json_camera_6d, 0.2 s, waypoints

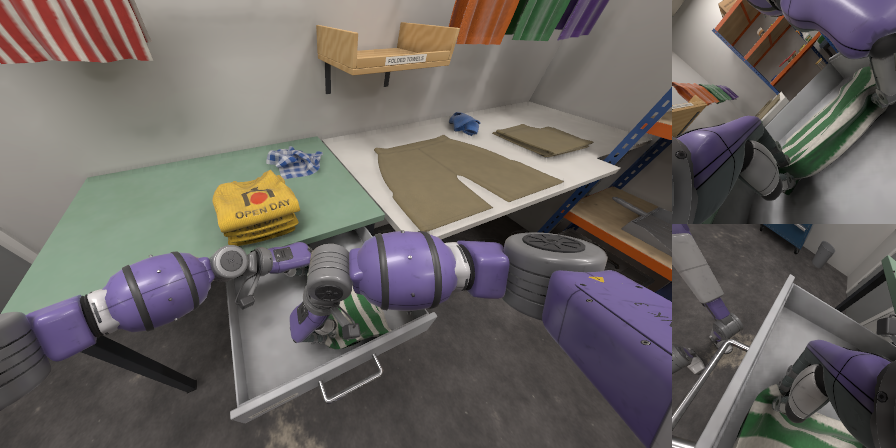R -22 245 491, 39 58 71, -89 44 13, 0, tips 16 34 124, 21 47 125, 4 46 125, -13 47 122. L -68 125 614, 31 42 85, -87 50 7, 0, tips 15 -32 123, 21 -47 125, 3 -45 124, -12 -47 122. Base. Head 0 45. Camera 1250, 0 -71 -71
{"right": {"position": [-0.022, 0.245, 0.491], "rotation": [0.235, 0.687, -0.687, -0.890, 0.437, 0.133], "gripper": 0.000, "thumb": [0.016, 0.034, 0.124], "index": [0.021, 0.047, 0.125], "middle": [0.004, 0.046, 0.125], "ring": [-0.013, 0.047, 0.122]}, "left": {"position": [-0.068, 0.125, 0.614], "rotation": [0.395, 0.757, -0.520, -0.865, 0.497, 0.067], "gripper": 0.000, "thumb": [0.015, -0.032, 0.123], "index": [0.021, -0.047, 0.125], "middle": [0.003, -0.045, 0.124], "ring": [-0.012, -0.047, 0.122]}, "base": [0.000, 0.000, 0.000], "head": [-0.001, 0.784]}

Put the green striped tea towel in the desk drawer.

{"right": {"position": [-0.022, 0.245, 0.491], "rotation": [0.235, 0.688, -0.687, -0.890, 0.436, 0.133], "gripper": 0.000, "thumb": [0.019, 0.066, 0.108], "index": [0.018, 0.027, 0.114], "middle": [0.005, 0.036, 0.119], "ring": [-0.013, 0.047, 0.122]}, "left": {"position": [-0.069, 0.125, 0.614], "rotation": [0.395, 0.761, -0.515, -0.865, 0.497, 0.071], "gripper": 0.000, "thumb": [0.019, -0.065, 0.110], "index": [0.019, -0.027, 0.114], "middle": [0.005, -0.038, 0.120], "ring": [-0.012, -0.047, 0.122]}, "base": [0.000, 0.000, 0.000], "head": [-0.002, 0.783]}
